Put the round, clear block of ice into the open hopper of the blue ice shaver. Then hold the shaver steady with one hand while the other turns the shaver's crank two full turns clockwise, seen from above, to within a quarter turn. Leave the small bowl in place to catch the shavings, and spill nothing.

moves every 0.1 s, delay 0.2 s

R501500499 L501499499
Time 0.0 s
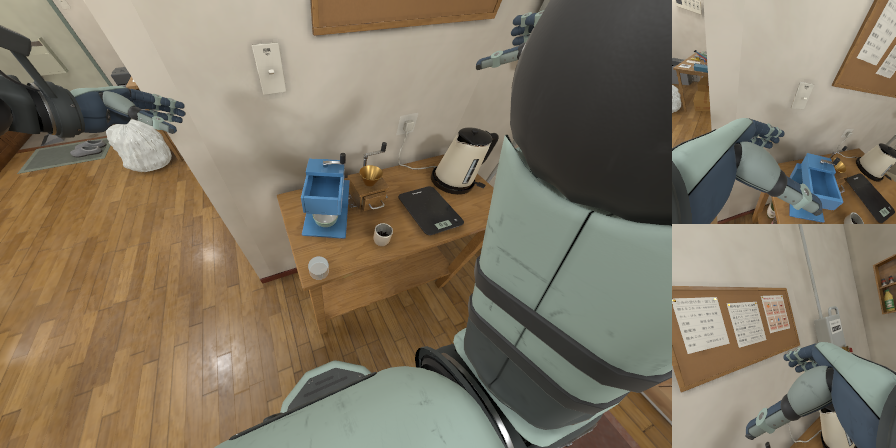C551 R565523355440529574567468567081t513490603i518589604m503590605r489590602e528503268 L434546346585546524532489406081t513510603i518411604m503411605r489410602e395527239

hold
Ri501500500r500491501
Rm501500500r500464495
Ri502500500m502500500r502447473
Rr502457456
Rr502481464
Rr501496482
Rr500499494
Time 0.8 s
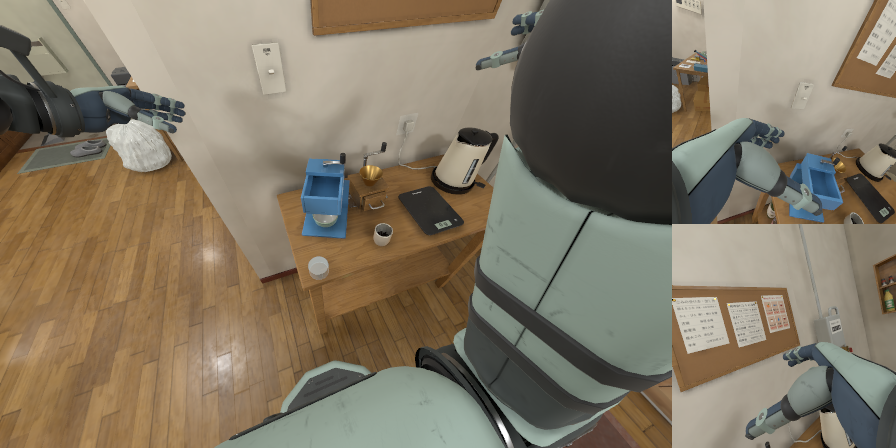C551 R565523355440529574567468567081t513490603i520589604m505590605r491534569e528503268 L434546346585546524532489406081t513510603i518411604m503411605r489410602e395527239

Rr500500495
R503505499499500499500
R506514501498499498500r500501498
R510525503496498496500
R513536504494497495500
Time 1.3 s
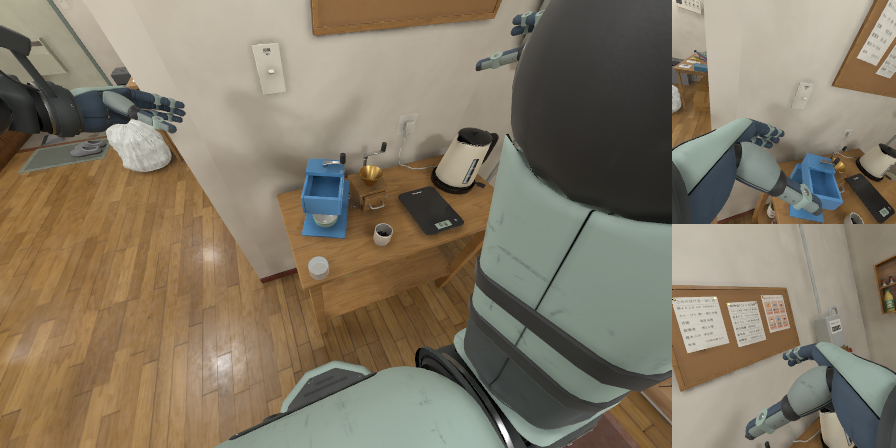C551 R565525355440531574567468567081t513489603i520589604m505590605r491533556e530502269 L434546346585546524532489406081t513510603i518411604m503411605r489410602e395527239

R514544505494496493500
R514548506494495492500e537499517
R510550505494495492500e536502518
R505551504494494491500
R501551504495494490500e531508522
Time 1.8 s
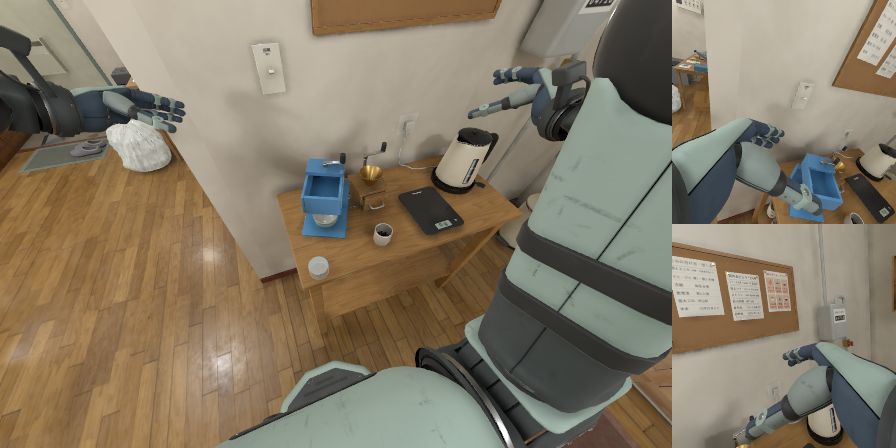C551 R571547358440546566558469575081t513489603i520589604m505590605r491534556e547502278 L434546346585546524532489406081t513510603i518411604m503411605r489410602e395527239

R498552504496494489500e532510520
R495551503497495488500
R493552502497495488500
R491551502497495487500
R488551501497495486500e519519523
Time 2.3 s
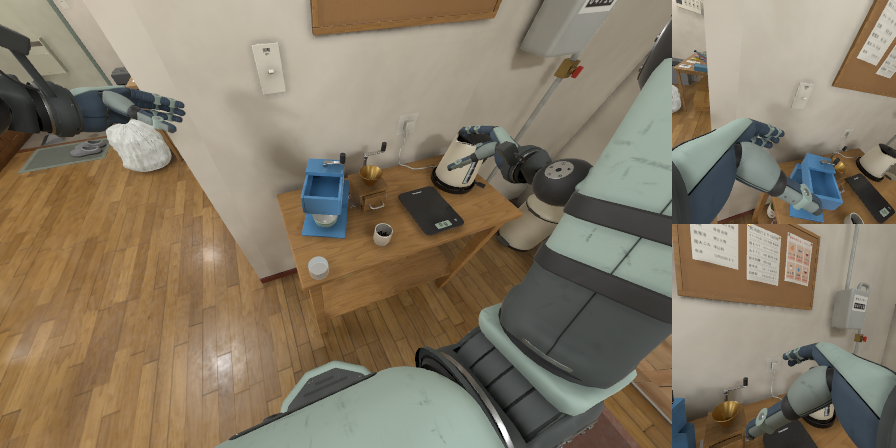C551 R571576360445562555543465583081t513489603i520589604m505590605r491534556e562508291 L434546346585546524532489406081t513510603i518411604m503411605r489410602e394527239

R485551499497495486500e517520523
R483550498497495486500
R480549497497494485500
R476547495497493484500
R472545493497492484500
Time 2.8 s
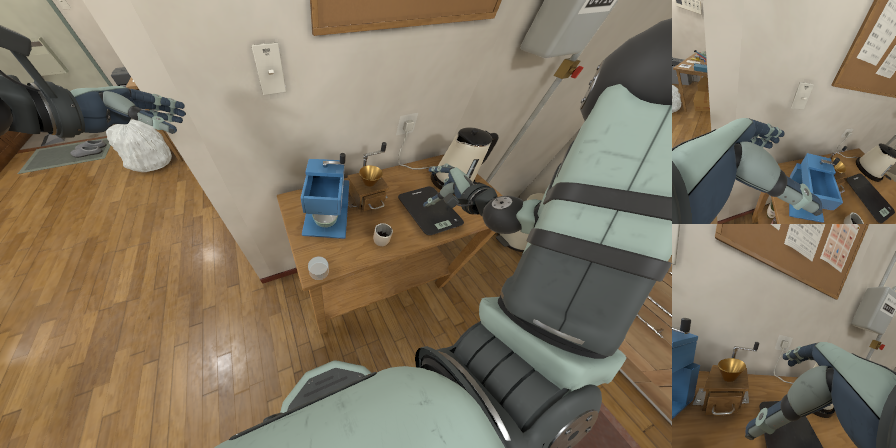C551 R562608360459580545523461589081t513489603i520589604m505590605r491534556e568521305 L434546346585547524532489406081t513510603i518411604m503411605r489410602e394527239

R468542491496491486500
R464538490496490487500
R461535489497488489500e466523520
R458530487498486491500
R456526485497485492500
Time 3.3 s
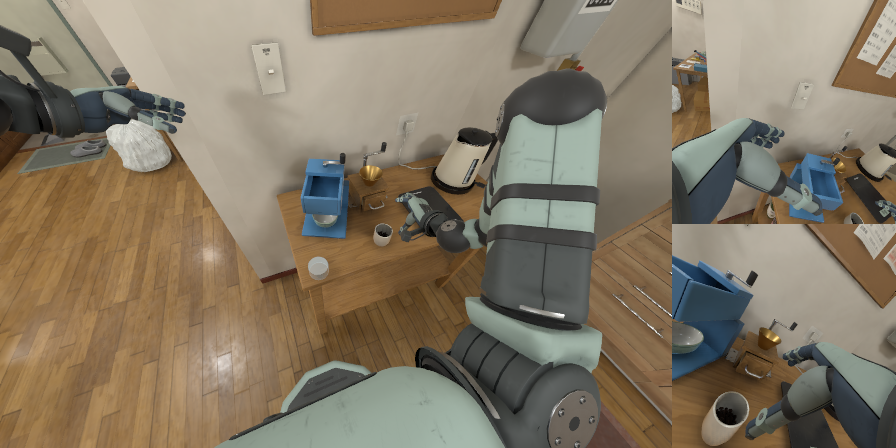C551 R547629356474590535500464593081t513489603i520589604m505590605r491534556e557534318 L434546346585547524532489406081t513510603i518411604m503411605r489410602e394527238

R454523483497485493500
R453520482497484495500
R453516482497483496500
R454513481496483496500
R456511479495483495500e455498485
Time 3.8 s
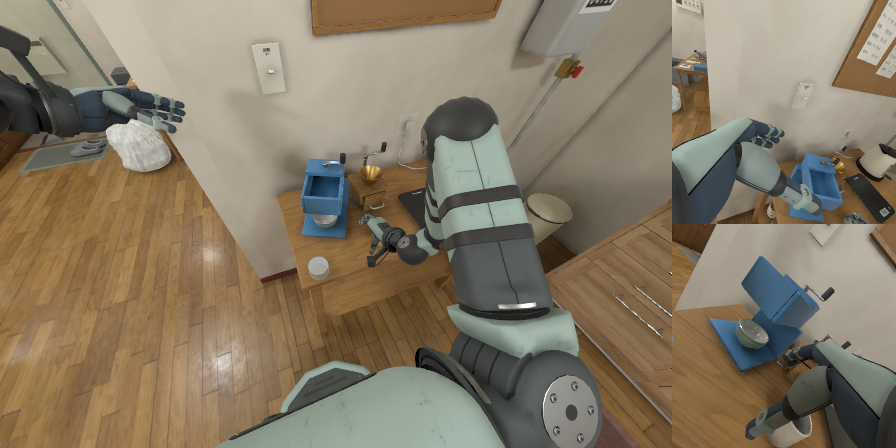C551 R522642348477595523469471590081t513489603i520589604m505590605r491534556e538540320 L434546346585546524532489406081t513510603i518411604m503411605r489410602e395527238

R458508479495483494500
R462506481495484493500e467491481
R466504483495485491500e480487483
R473501486495487490500e488485484
R480499490496489489500e491486485 L502500499
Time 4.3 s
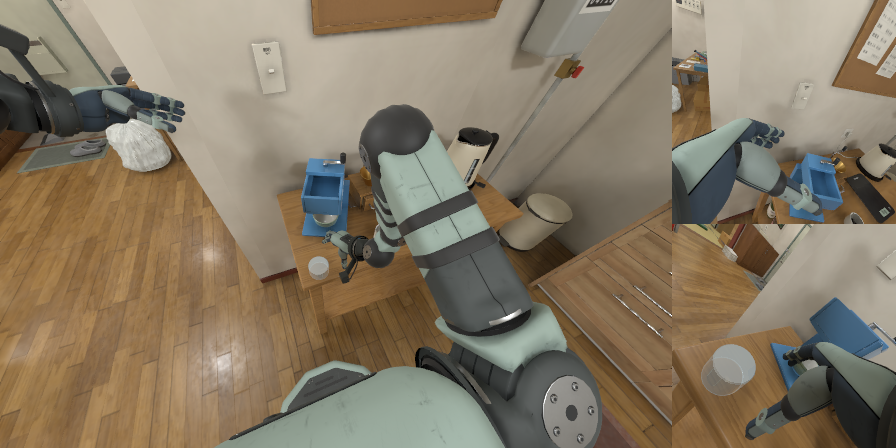C551 R499648338483598508439484578081t513489603i520589604m505590605r491534556e519537311 L434546346585546524532489406081t513510603i518411604m503411605r489410602e395527238

R486498493497492490500e494490488
R490498496498495493500e496493492
R495499497499497496500e498497496
hold
hold
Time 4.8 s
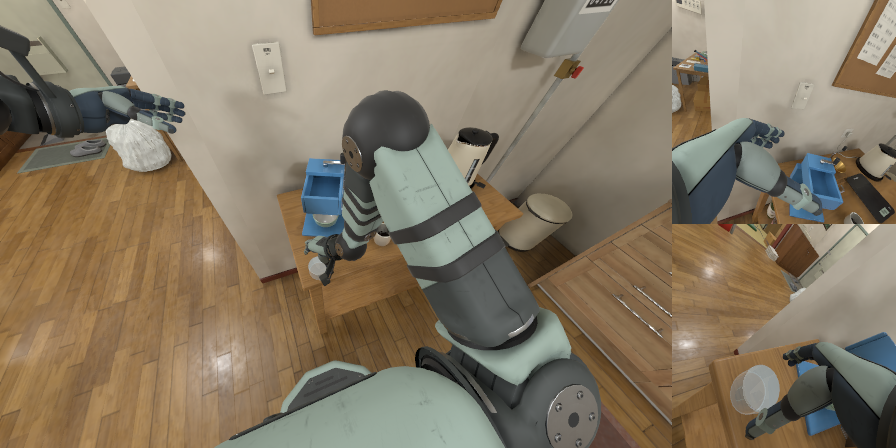C551 R490648333499600500426500567081t513489603i520589604m505590605r491534556e516531306 L434546346585546524532489406081t513510603i518411604m503411605r489410602e395527238

hold
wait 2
R502499499
hold
R502499499
hold
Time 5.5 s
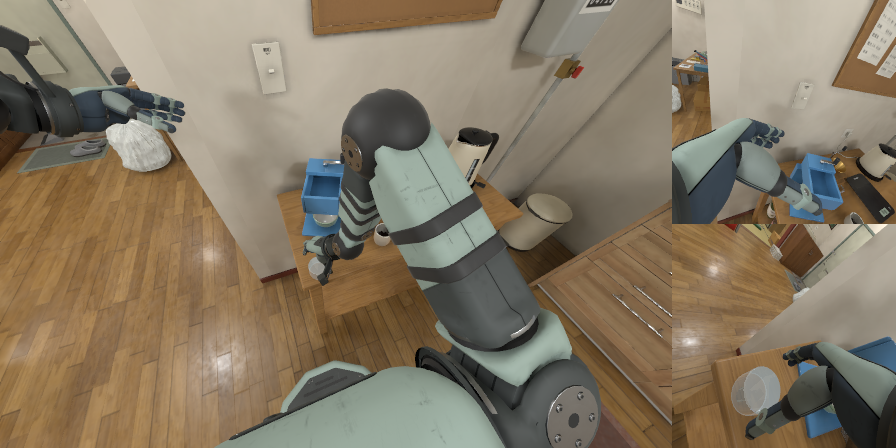C551 R490647333500600500426500567081t513489603i520589604m505590605r491534556e516531305 L434546346585546524532489406081t513510603i518411604m503411605r489410602e395527238

hold
R501507500e505507509
R501514499e509514516
R501518500e505517516
R501518499e500518512
R501517499
